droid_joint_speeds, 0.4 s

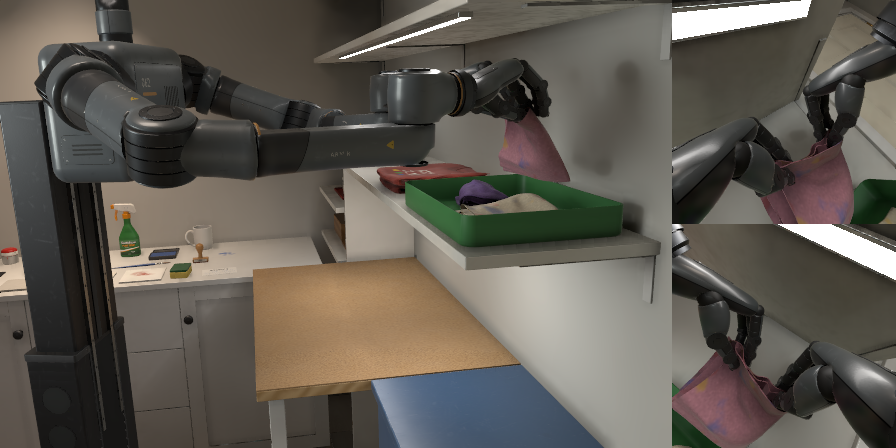R joints 52 52 -48 74 -16 5 87, 792 -153 1412, 68 41 -60, 52 31 80, 0, tips 17 38 125, 24 52 125, 6 53 126, -13 48 121. L joints 64 25 -58 75 -20 -42 85, 775 -68 1414, 77 -19 -60, -58 16 -80, 0, tips 17 -37 124, 24 -53 125, 6 -53 127, -13 -48 121. Torso joints 933. Base. Camera 619 -1159 1463, -13 97 -22, 99 13 -4

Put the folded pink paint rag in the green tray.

[0.33, -0.17, -0.26, -0.63, 0.14, 0.43, -0.02, 1.00, 0.000, 0.000, 0.000, 0.000, 0.000, 0.000, 0.000, 0.000, 0.000, 0.000, 0.000, 0.000, 0.17, -0.23, -0.02, -0.44, 0.13, 0.04, -0.05, 1.00, 0.000, 0.000, 0.000, 0.000, 0.000, 0.000, 0.000, 0.000, 0.000, 0.000, 0.000, 0.000, -0.001, 0.000, 0.000, 0.000]
